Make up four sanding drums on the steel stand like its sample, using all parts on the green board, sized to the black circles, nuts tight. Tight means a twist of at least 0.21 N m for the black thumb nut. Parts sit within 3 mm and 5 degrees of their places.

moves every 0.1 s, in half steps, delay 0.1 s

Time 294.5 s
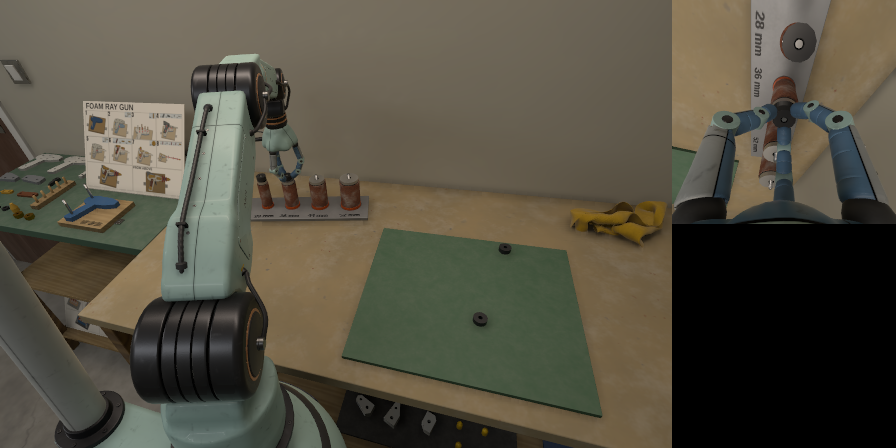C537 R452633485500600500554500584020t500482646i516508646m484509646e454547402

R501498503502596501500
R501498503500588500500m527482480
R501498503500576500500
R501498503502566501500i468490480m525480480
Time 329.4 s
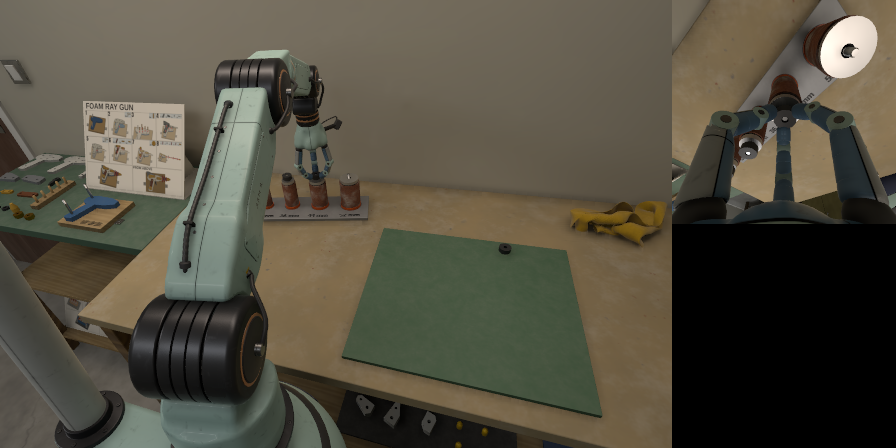C537 R473633484500600500508500400021t500482645i516509646m484509646e464546400

R502500501500488500500t500499500i501501500m499501500
R502500501500478500500t500497500i503502500m497502500
R500500500500444500500t500495500i504502500m496503500
R501500498498408499500t500492500i507503500m495505500
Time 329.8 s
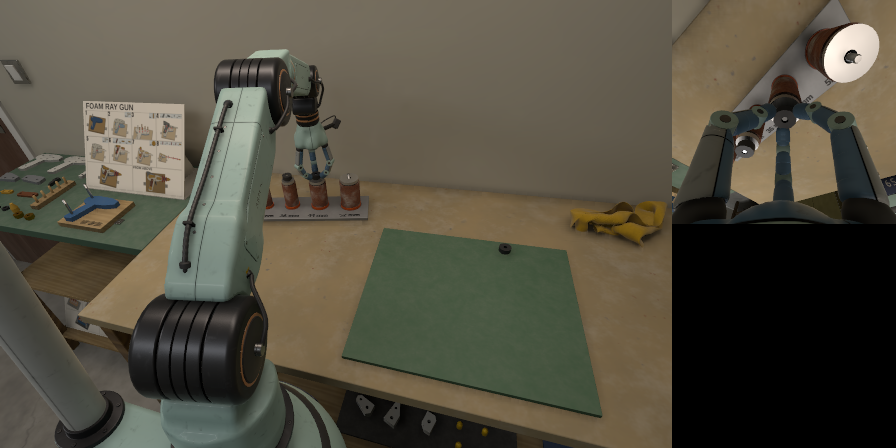C537 R473633484500600500518500402025t500480646i517511647m481509647e464546400

R501500498498394499500t500495500i505502500m495504500
R500500500500392500500t500497500m497502500
R499500502500392500500
R500500500500392500500
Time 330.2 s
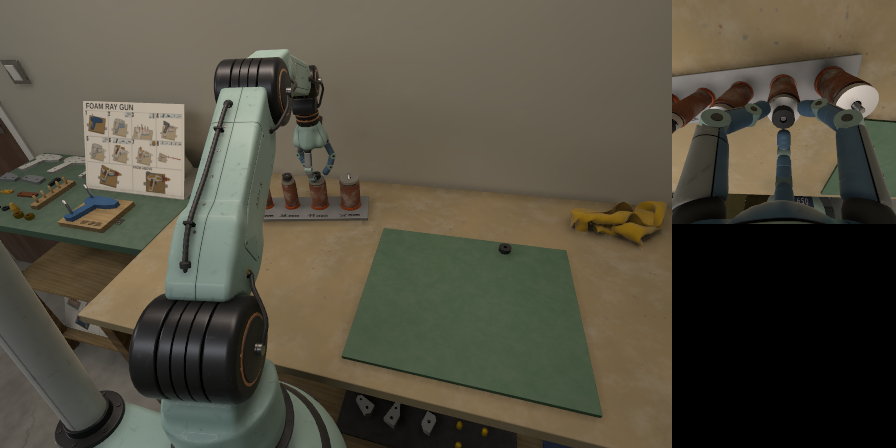C537 R473633483500600500581500441038t500474646i523513647m476514647e464546400

R500500500498392499500m501500500
R500500500498392499500
R500500500500390500500
R500500500500390500500
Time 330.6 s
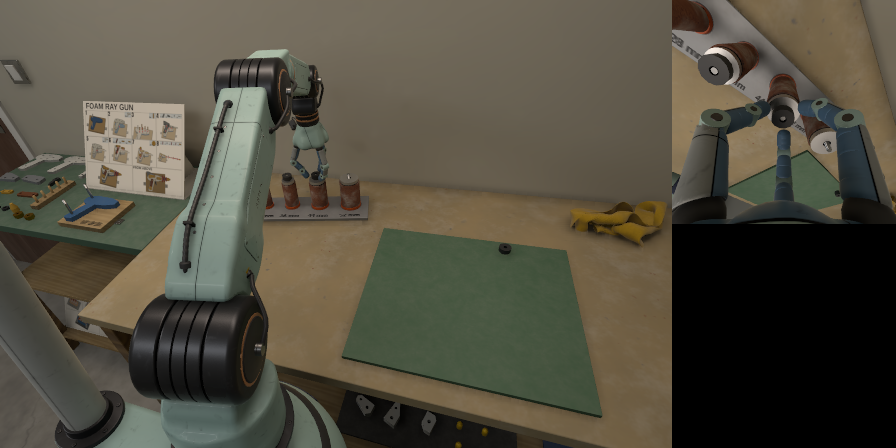C537 R473632484500600500598500519038t500474646i524513647m476514647e464546400

R500500500500392500500
R500500500498392499500
R500500500498392499500
R500500500500392500500
